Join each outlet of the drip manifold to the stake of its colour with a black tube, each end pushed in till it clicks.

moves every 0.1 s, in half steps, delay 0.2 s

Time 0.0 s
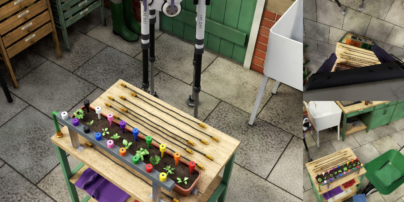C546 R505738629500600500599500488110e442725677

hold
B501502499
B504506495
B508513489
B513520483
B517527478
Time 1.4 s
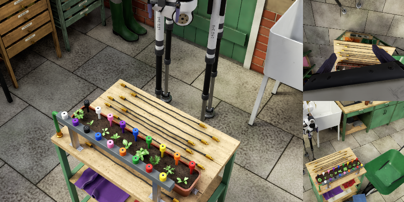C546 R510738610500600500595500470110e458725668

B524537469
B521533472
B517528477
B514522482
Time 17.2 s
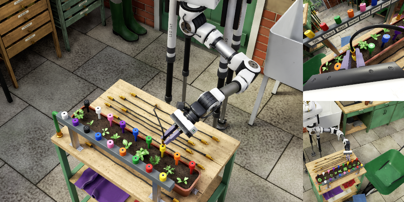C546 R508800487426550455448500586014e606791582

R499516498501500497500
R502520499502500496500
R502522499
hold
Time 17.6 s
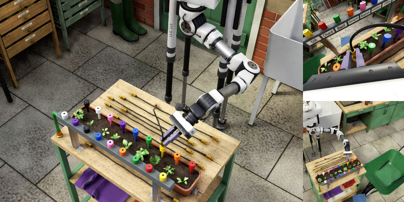C546 R507801487426550455448501586014e606791582

hold
hold
R501524497503500494500
R500534496505500493500
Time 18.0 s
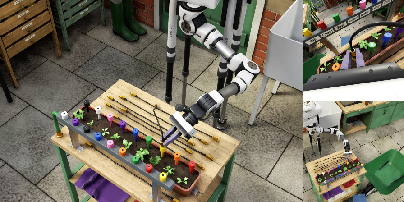C546 R507802487426550455448500586014e606792582

R500536496
R500538496
hold
R500538496
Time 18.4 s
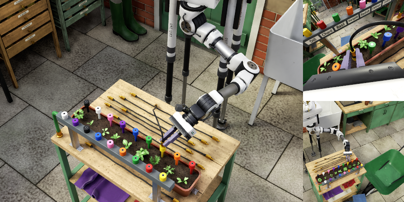C546 R507802487426550455448501586014e606792582

R500540496
hold
R500536496507500492500
R500536496
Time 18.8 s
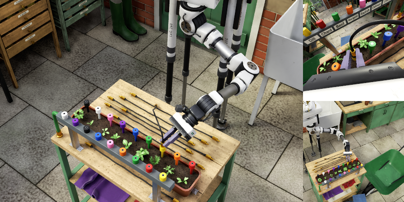C546 R507803487426550455448501586014e606793583

hold
R500538496
hold
R500540496
R500540496506498490500
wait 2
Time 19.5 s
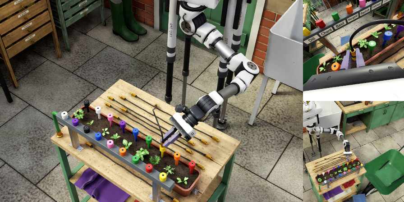C546 R507803487426550455449501586014e606792582

R498540497507500492500
R498542497
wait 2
R500540496
R500530496506500494500
R501520497502500496500
R501512497502500499500
R501506497
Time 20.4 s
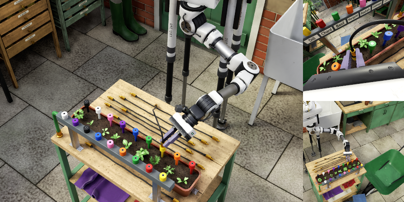C546 R507803487426550455448501585014e606792583

R501506497500500500500
hold
hold
R501506497499500498511
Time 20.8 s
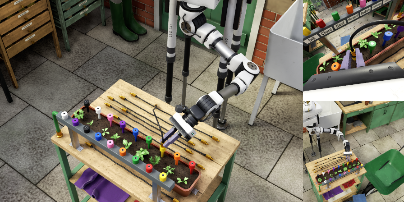C546 R507803487426550455448500586014e606793583

hold
hold
hold
hold
hold
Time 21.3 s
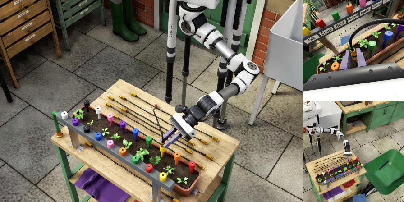C546 R508804487426550455448501586025e606793583

R501498502
R507490505
R515480510
R523466519503498498500
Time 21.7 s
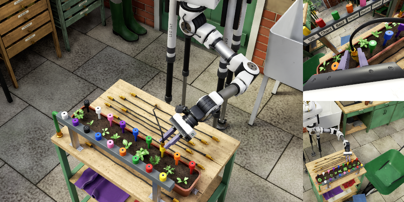C546 R508803487426550455448501586025e606792583

R525454532506494494500
R520444551510484485500e533434513
R511438567517476477500
R504434579523470473500
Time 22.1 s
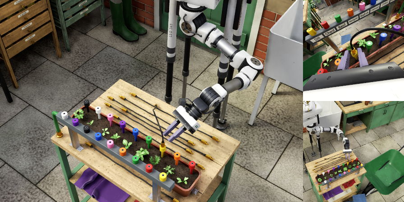C546 R513795493431555453444500583025e612785586

R503434581527466471500
R500440585530464471500
R495448588532464472500
R485470594535464473500
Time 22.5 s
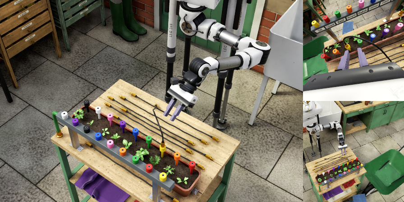C546 R513781509455575451426500568025e614759585

R475492602537464476500
R468508608539464480500
R466514609542464481500
R464516613543464482500e434464462
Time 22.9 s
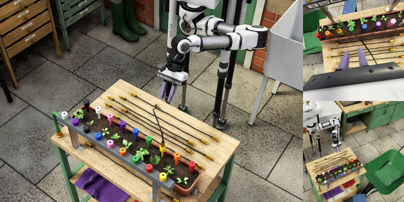C546 R510777529480591463412500547025e605739582

R464516613542462485500e437494455
R463520611540462489500
R462528603533462493500
R463550579523462496500
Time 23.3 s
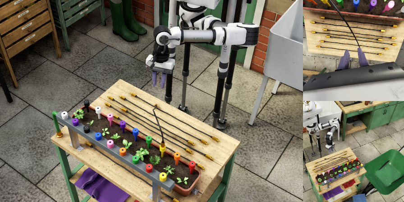C546 R502780552497599487402500522025e593734575

R463574551513462499500
R461598529507460500500
R460606518504462502500e461530469
R468594512501468502500
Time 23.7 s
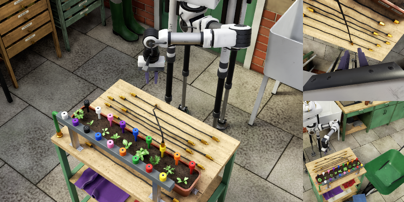C546 R495794564501600497400501495025e584734570

R476570507499476503500
R488536503498486501500
R495512503
hold
